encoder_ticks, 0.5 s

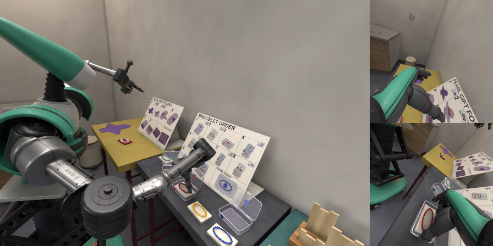R joints 77 52 -67 87 111 -83 -74, 502 -192 53, -1 0 -100, -26 97 0, 67, tips 15 -10 124, 16 99 126, 6 44 74, -10 40 66, -22 39 59. L joints 25 132 11 138 -100 104 0, 393 412 354, 71 41 -58, 50 -86 0, 96, tips 15 12 123, 21 -106 124, 4 -106 125, -13 -107 122, -28 -104 102. Torso joints 195. Base. Camera 293 -753 521, 34 88 -32, 94 -35 3
2924,2645,1285,3043,3314,1106,1201,67,15,-10,124,16,99,126,6,44,74,-10,40,66,-22,39,59,2332,3546,2171,3620,911,3233,2051,96,15,12,123,21,-106,124,4,-106,125,-13,-107,122,-28,-104,102,195,0,0,2048

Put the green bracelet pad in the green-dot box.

3041,2615,1257,3223,3160,1207,1683,47,15,4,125,16,90,125,6,43,74,-10,40,66,-21,39,59,2333,3546,2171,3619,911,3233,2050,96,15,12,123,21,-106,124,4,-106,125,-13,-107,122,-28,-104,102,194,0,0,2048
